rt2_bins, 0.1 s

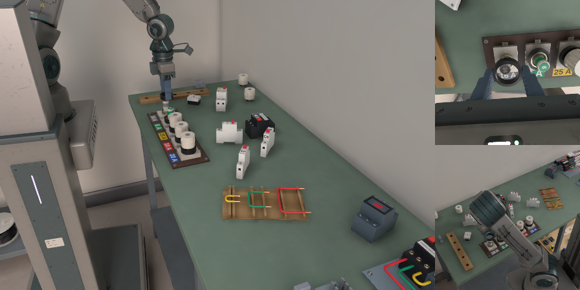R 151 -369 894, 1 0 -100, -99 -15 -1, 44. Base. Camera -997 -292 1378, 83 -19 -52, -22 -98 0

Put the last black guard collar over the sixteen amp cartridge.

0 129 130 126 128 128 128 175 128 128 128
